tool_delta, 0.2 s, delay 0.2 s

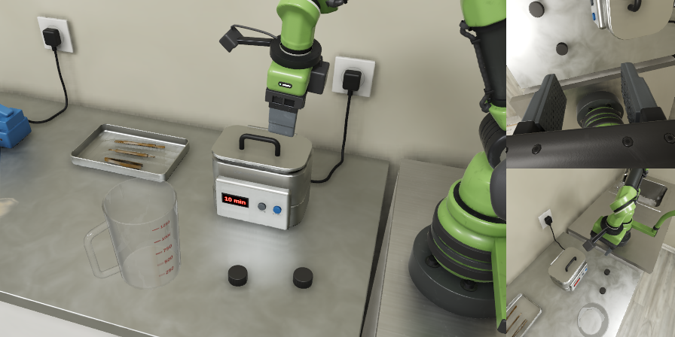R 55 390 664, -4 98 18, 29 -16 94, 59. Camera 1573, 0 60 80, 100 -1 0

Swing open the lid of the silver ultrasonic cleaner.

R543557589483510498489
